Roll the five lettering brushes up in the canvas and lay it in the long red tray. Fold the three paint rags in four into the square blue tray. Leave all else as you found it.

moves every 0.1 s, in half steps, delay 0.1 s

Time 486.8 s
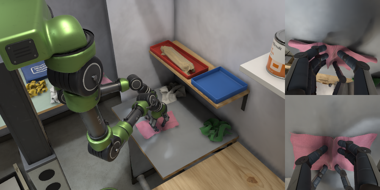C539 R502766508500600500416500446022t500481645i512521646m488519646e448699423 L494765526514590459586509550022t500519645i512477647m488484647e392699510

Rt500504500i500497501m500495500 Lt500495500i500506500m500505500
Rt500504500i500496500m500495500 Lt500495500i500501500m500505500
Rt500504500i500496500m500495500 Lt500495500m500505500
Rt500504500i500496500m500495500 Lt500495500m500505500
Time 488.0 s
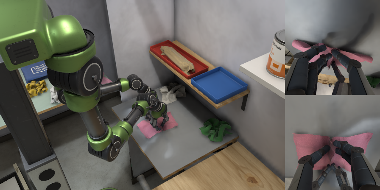C539 R502766508500600500416500446009t500485646i512509647m488512647e448699423 L495765526514590459586509549004t500507646i512477646m488494649e392699510

Ri500495500 Lt500483491i500514496m500518491
Ri500495500
R499504496t500501500i500494500 L499502498t500488494i500502500m500516493
Rt500504499i500497499m500497499 L499502498t500493497i500497502m500513495
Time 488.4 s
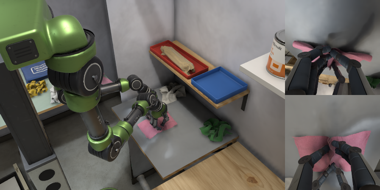C539 R503765509500600500416500446007t500484646i512505647m488512647e448699423 L495765526514590459586509549000t500502644i512490643m488494648e391699510

Rt500511496i500493496m500492497 L499504498t500495498i500495502m500512495
Rt500517493i500489494m500488495 Lt500493497i500497502m500513495
R499502498t500517492i500489494m500488495 Lt500491496i500498501m500514494
L497504497t500489495i500500501m500516493
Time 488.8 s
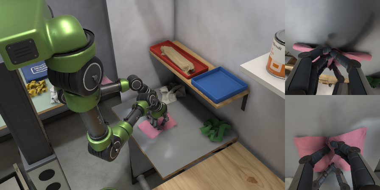C539 R502766508500600500416500446000t500488645i512503646m488508645e448699423 L495765526514590459586509549000t500503645i512489643m488494649e392699510

R499504498 Lt500488494i500501500m500517492
Lt500486493i500502500m500518492
Lt500486492i500503499m500519491
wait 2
Li500502500
